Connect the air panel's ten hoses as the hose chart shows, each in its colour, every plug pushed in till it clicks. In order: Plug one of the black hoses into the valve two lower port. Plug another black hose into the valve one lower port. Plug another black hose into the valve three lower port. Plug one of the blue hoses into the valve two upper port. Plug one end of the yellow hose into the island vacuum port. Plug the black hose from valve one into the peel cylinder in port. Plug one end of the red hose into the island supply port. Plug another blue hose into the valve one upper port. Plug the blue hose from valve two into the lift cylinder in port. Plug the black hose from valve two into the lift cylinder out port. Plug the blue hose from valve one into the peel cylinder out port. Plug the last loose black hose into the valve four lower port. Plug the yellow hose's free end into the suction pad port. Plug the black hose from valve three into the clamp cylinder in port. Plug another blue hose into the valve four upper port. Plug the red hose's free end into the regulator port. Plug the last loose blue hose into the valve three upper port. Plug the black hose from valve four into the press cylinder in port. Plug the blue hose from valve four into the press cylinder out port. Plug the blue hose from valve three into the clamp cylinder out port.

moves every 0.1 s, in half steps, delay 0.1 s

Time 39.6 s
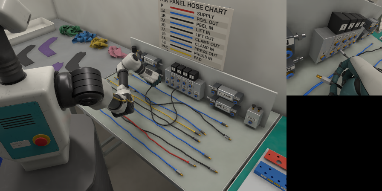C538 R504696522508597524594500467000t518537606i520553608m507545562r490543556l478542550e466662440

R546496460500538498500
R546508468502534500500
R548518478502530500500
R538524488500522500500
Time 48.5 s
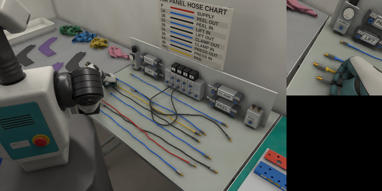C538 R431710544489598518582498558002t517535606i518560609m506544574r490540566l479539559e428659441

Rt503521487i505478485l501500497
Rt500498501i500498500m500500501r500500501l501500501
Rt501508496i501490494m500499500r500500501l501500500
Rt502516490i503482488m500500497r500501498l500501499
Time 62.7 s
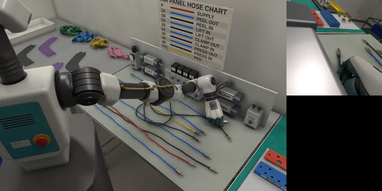C538 R584710450526597500498501400000t518540604i519556605m507544567r490540559l479540553e507640433

R481466480500498502500t503521486i504480488m500500497r500501498
R478462477t503521485
R473460474i505480486m500501498r499501499l500501499
R479472481t504523483i505479485
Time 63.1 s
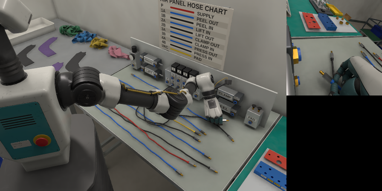C538 R581705447526597500499501400000t518539606i519555607m507544564r490541557l478541552e518639413

R487484489
Rt503522484i504480486r500501499
Rt503519488i504483489m500501499r500501498l500500499
Rt502515491i503487492m500501498l500501498
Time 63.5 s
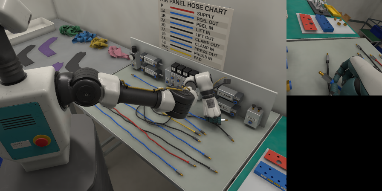C538 R579703445526597500498501400000t518539606i519554607m507545563r490542556l478542551e524632406

R491490506498496500500t501512493i502489494r500501499l500500499
R481486521499488502500m499500500
R469482534500482502500m500499501
R467482539500478502500
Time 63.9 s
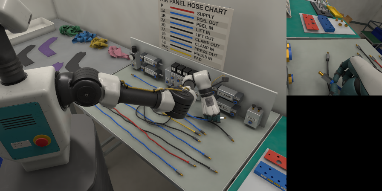C538 R577701449524597501504500400000t518539607i520554608m506546561r490543555l478542550e523633407

R467482539500478500500
R466486537501482496500
R461486541502482491500
R448484554503476487500
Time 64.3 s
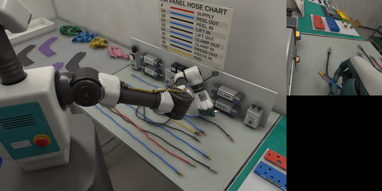C538 R571699457525597505518500402000t518539607i520554608m507545562r490543555l478542550e522634407

R443484562504472484500
R450486554505476486500t502513492i502488493r500500501l501500501
R467490533504486491500t502516490i502486491m500500501
R483494515t501512493i502489494
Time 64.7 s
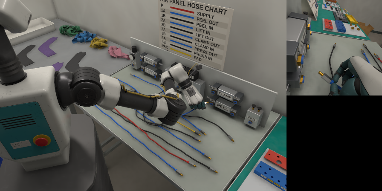C538 R561696469533594512534500406000t518539607i519554607m507545562r490543556l478542550e517643409

R495496503501498498500
hold
hold
hold
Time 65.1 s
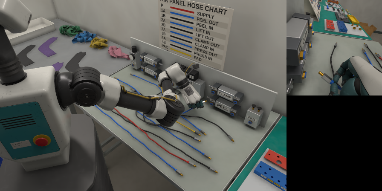C538 R560696470534593514536501407000t518539607i519554608m507545563r490543556l478542551e515645409

hold
R500498498
hold
hold
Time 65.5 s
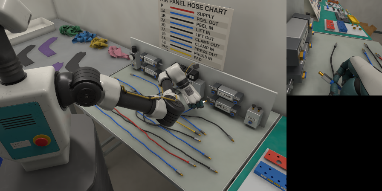C538 R560696470534593514536501407000t518539607i519554608m507545563r490543556l478542551e515645409

hold
hold
hold
B501503496
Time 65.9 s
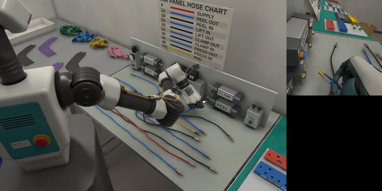C538 R560696470534593514536501407000t518539607i519554608m507545563r490543556l478542551e515645409

B505512482
B509523466
R491492498 B512530455
B512529458
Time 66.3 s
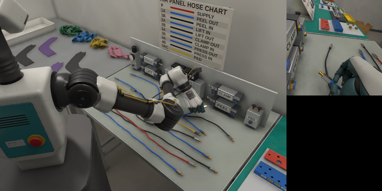C538 R560697460535593511529501404000t518539607i519554608m507545563r490543556l478542551e512645405

B508519472
hold
hold
hold
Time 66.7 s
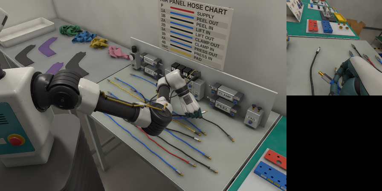C538 R557696451536593509523500403000t518539607i519554608m507545563r490543556l478542551e504645398

hold
R488490498499500498500
hold
R496494500
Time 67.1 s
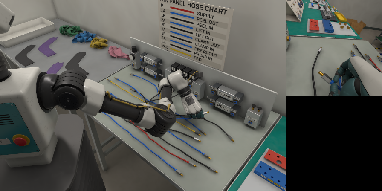C538 R558696451536593509523500403000t518539607i519554608m507545563r490543556l478542551e505645397

hold
hold
hold
hold
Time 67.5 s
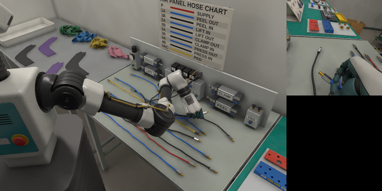C538 R558696451536593508523500403000t518539607i519554608m507545563r490543556l478542551e505645398

R486492514501494497500
R475488534500486496500
R460486557501478497500
R452484573499472498500
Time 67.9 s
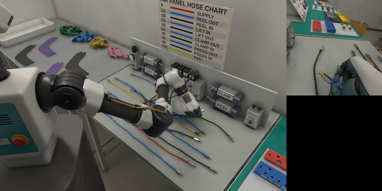C538 R555695456536592511529500404000t518539607i519554608m507545563r490543556l478542551e503648399

R446484580499470503500
R444484581496468506500t502514492i503488493
R446482580495468509500t502513492
R447482582494468511500i502489493
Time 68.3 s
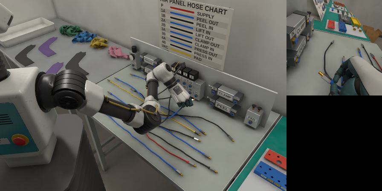C538 R544692473530594517549500413000t518539607i519554608m507545563r490543556l478542551e492656409

R449482581494470511500
R448482579492470512500
R450482574488472513500
R455484570486472514500
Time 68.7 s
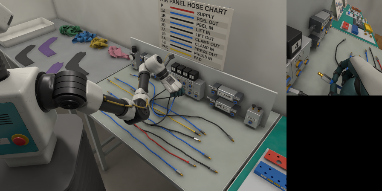C538 R533690489518597516567500425000t519539607i521554608m507545563r490543556l478542551e481658424

R466490565486476514500
R477498556487482512500
R490504545490488508500
R499506530493492505500t501515490i501486491
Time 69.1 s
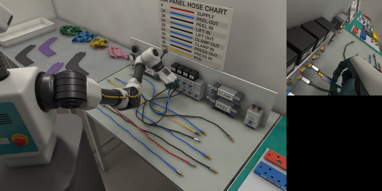C538 R527689502507599508577500437000t519539607i521554608m507545563r490543556l478542551e472652439

R502502514t502517488i502484489
Rt502520487i502482488
R497496497t502516490i503486491m500500499r500501499
Rt501513492i502489493
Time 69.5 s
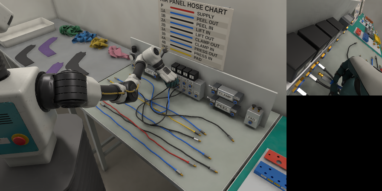C538 R527690505505600506579500439000t518539607i519554608m507545563r490543556l478542551e470648445

Rr500500499
hold
hold
hold
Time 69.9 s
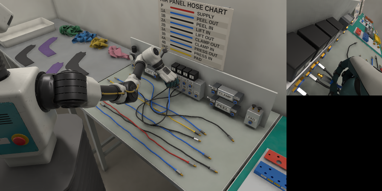C538 R527690505505600506579500439000t518539607i521554608m507545562r490543556l478542551e470648444

hold
hold
hold
hold
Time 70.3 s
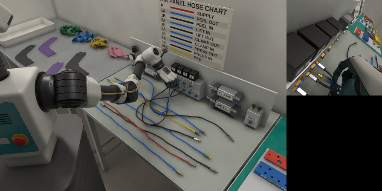C538 R527690505505600506579500439000t518539607i521554608m507545562r490543555l478542551e470648444

hold
R499496498
R501498497502508499500
R504500499504516499500
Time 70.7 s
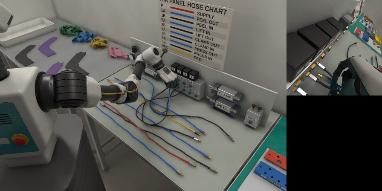C538 R527690505505600506579500438000t518539607i521554608m507545562r490543555l478542551e470648444

R504502499505520496500
R504500499505520496500
R501500497503512497500
R499496498
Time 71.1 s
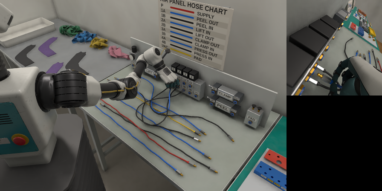C538 R529691506509599508570500428000t518539607i521554608m507545562r490543555l478542551e469645447

hold
hold
hold
hold
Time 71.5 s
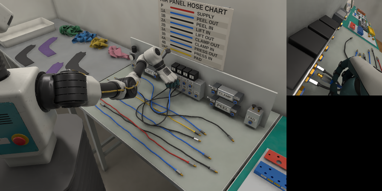C538 R529691506509599509569500428000t518539607i521554608m507545562r490543555l478542551e469644448

hold
hold
hold
R500494500
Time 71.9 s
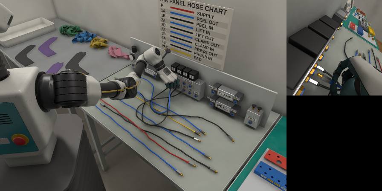C538 R529691506509599509569500428000t518539607i521554608m507545562r490543555l478542551e469644448

R501494502
R501494504
R503496503
R503496503
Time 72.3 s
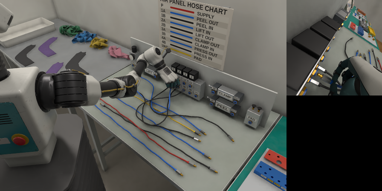C538 R529691507509599509570500428000t518539607i521554608m507545562r490543555l478542551e469643449

R505496502
R503494501
hold
Rt501515490i501486491m500500501
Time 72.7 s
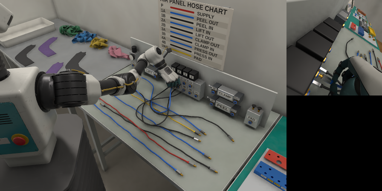C538 R530691508509599508569500428000t518539607i521554608m507545562r490543555l478542551e469641451

Rt502518488i502484489
Rt502520486i502482487
R499494498t504523483i505479484
R500492500t504525481i505478482
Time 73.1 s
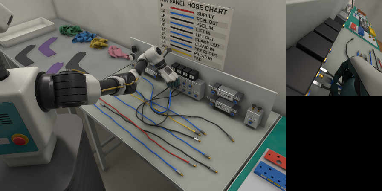C538 R530691508509599509570500428000t517539607i519554608m507545563r490543555l478542551e469640451

R501490504
R500486506
R503484507502502499500
R507488508i505477482
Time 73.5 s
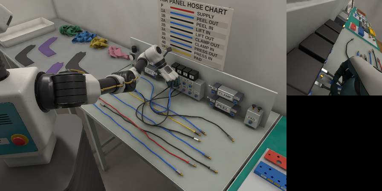C538 R531690509509599509569500428000t517540607i519554608m507545563r490543555l478542551e469639452

R511490511
R514490514
R514490514
Rt505525480i506476481
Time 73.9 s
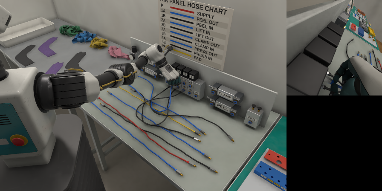C538 R532690510509599508569500427000t517540607i519555609m507545563r490543555l478542551e468631456

hold
hold
hold
hold
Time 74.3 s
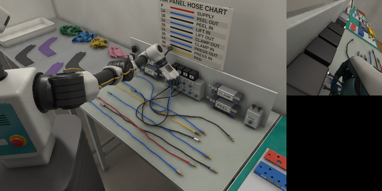C538 R532690510509599508569500427000t517540607i519555609m507545563r490543555l478542551e468628458

R505492502t504522483i505479484m500500501r500500501
R499494498t502511491i502489491m500499505r500500503l501498502
R499494496t501498499i500503498m500498508r500498508l501497507
Rt500492499i499508499m499500506r500498506l500498505
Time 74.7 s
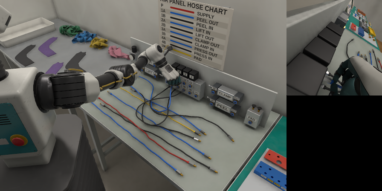C538 R532690510509599509569500427000t518539607i520555608m507544566r490543557l479541552e468633456

R497486499t500491500i498509500m499500506l500499503
R491482493t501491501i498507501m500500505r500500502l500500502
R482476492500496500500t500497500i499502500r500500502
R470474495500490500500
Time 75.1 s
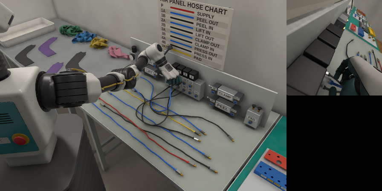C538 R531688510509599509569500428009t518530607i518564608m506543574r490541563l479539557e469636454

R448474504500482500500t500502500i500499500r500500502l500500502
R430478513502476499500i500499500
R417488525502470499500r500499501
R412500533502464499500r500499501
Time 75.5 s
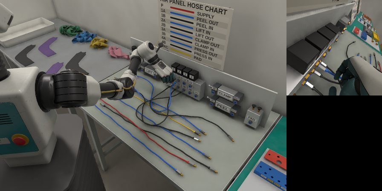C538 R520684512508599511578500438007t518531607i518563608m507543575r490541565l478539559e466645449

R408508539502462499500
R408514539502462499500
R411516540502462499500
R410518538502460499500
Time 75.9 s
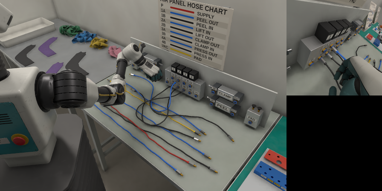C538 R502686520506599514592500461007t518532607i518563608m507543575r490540566l478539559e456652447

R411516540504462499500
R410516538504462500500
R410516538504462500500
R410516538504462500500
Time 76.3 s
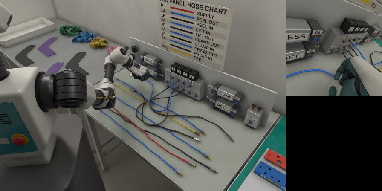C538 R483690529502599517599500488007t518532607i518563608m507543575r490540566l478539559e445656446

R411516540503462501500
R411516540503462501500
R411514540504462500500
R411514540504462500500
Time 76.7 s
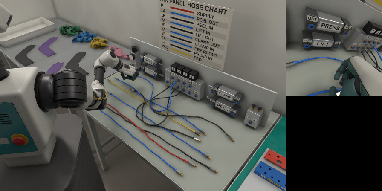C538 R465694538497598518599501515007t518532607i518563608m507543575r490540566l478539559e435656445

R411514540503462501500
R410516538503462501500
R412520538503462501500
R418522537503464501500
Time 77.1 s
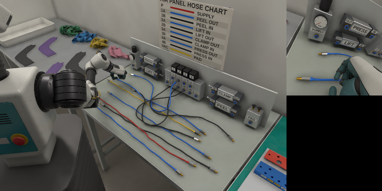C538 R446698546491598518591501541007t518532607i518563608m507543575r490540566l478539559e426654446

R434520529503472501500
R452516519503480501500
R475508508503490501500
hold
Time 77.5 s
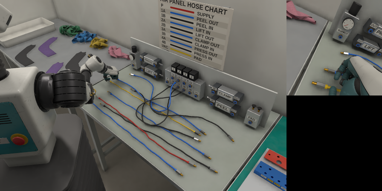C538 R434703552488598517582501557007t518532607i518563608m507543575r490540566l478539559e422650449

hold
hold
hold
R500518500
R499540503499500498500
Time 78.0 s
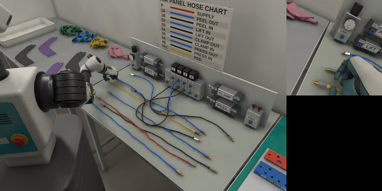C538 R433703552487598517582500557007t518532607i518563608m507543575r490540566l478539559e422650449

R500542500
R499526498
R499510496
hold
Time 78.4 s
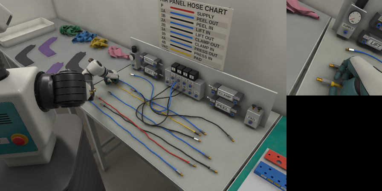C538 R434710553488598517582500557007t517531606i518563608m507543575r490540566l478539559e422647451

R499504496
Rt500504500i501495500
hold
hold
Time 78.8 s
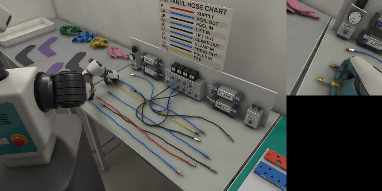C538 R433710553488598517582500557006t517532606i518562608m507543575r490540566l478539559e422647451

Ri500495500
hold
R500504496t500503500i500495500
Rt501502499i501497499m500500499
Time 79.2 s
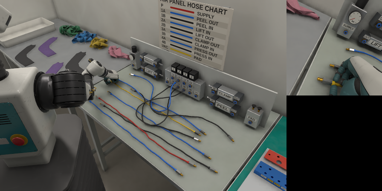C538 R433710553488598517582500557000t517535606i518557608m507543575r490540566l478539559e422647452

Rt501512494i502489493m500500497r500500498l500500498
Rt503521487i505481486r500500497l501500497
Rt503523485i504479484m500500497
Rm500500497r500500497l501501497
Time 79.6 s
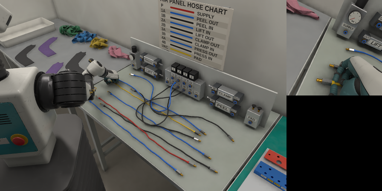C538 R434711553488598517582500557000t518537605i520554606m507543572r490540564l479539558e422647451

R499494496i504480486m500500497r500500497
R499484496m500500497l500500498
R499474496t503520487i504481487m500500497r500500497l500500498
R497466497t502517490i503484490m500500497l500500498
